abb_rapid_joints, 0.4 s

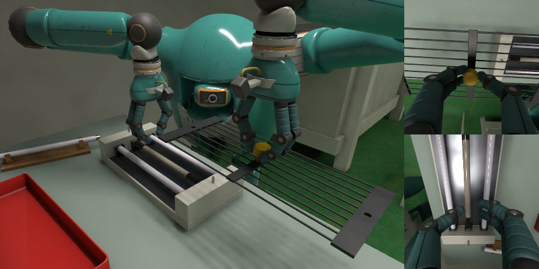R joints 119 54 -71 127 103 -90 121, 356 -60 113, 0 -1 -100, 93 -37 0, 25, tips 0 -22 145, 12 21 147, -12 21 147. L joints 119 78 -70 108 -71 99 -55, 470 222 189, 0 -1 -100, -41 -91 1, 17, tips 0 18 145, 12 -15 146, -12 -18 147. Torso joints 393. Base. Camera 874 281 406, -83 -34 -44, -38 93 1
T_ROB_R: MoveAbsJ [118.5,54.3,-71.1,126.9,103.5,-89.8,121.2], vmax, fine, tool0;
T_ROB_R: g_MoveTo 25.3;
T_ROB_R: Set_thumb [0.0,-21.7,145.4];
T_ROB_R: Set_index [11.5,20.7,146.7];
T_ROB_R: Set_middle [-11.5,20.7,146.7];
T_ROB_L: MoveAbsJ [119.2,77.9,-69.9,108.1,-70.9,98.5,-54.9], vmax, fine, tool0;
T_ROB_L: g_MoveTo 17.0;
T_ROB_L: Set_thumb [0.0,17.8,145.0];
T_ROB_L: Set_index [11.5,-14.8,146.2];
T_ROB_L: Set_middle [-11.5,-17.7,147.1];
Set_torso [393.2];
Set_base [0.0,0.0,0.0];

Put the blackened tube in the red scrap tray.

T_ROB_R: MoveAbsJ [119.1,52.6,-71.2,127.1,103.6,-89.1,125.6], vmax, fine, tool0;
T_ROB_R: g_MoveTo 25.9;
T_ROB_R: Set_thumb [0.0,-22.0,145.4];
T_ROB_R: Set_index [11.5,21.0,146.8];
T_ROB_R: Set_middle [-11.5,21.0,146.8];
T_ROB_L: MoveAbsJ [116.9,82.9,-68.7,98.5,-73.4,101.9,-69.4], vmax, fine, tool0;
T_ROB_L: g_MoveTo 2.1;
T_ROB_L: Set_thumb [0.0,-5.0,134.1];
T_ROB_L: Set_index [11.5,1.9,139.3];
T_ROB_L: Set_middle [-11.5,3.0,138.2];
